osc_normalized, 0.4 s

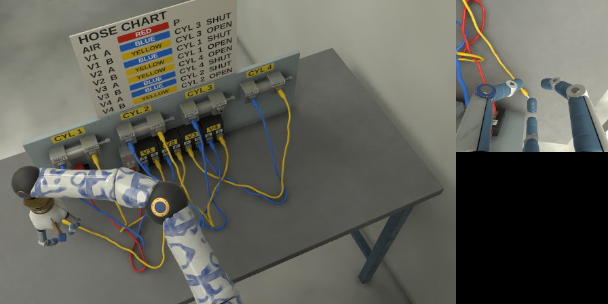R 616 0 134, -1 0 -100, 78 63 -1, 35, tips 0 -25 146, 22 13 146, -22 13 146. Base. Camera -108 249 1387, 32 -47 -82, -83 -56 -1

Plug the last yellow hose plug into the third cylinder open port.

[0.234, -0.075, -0.386, 0.000, 0.004, -0.039, 0.50, 0.000, 0.000, 0.000, 0.000, 0.000, 0.000, 0.000, 0.000, 0.000, 0.000, 0.000, 0.000]
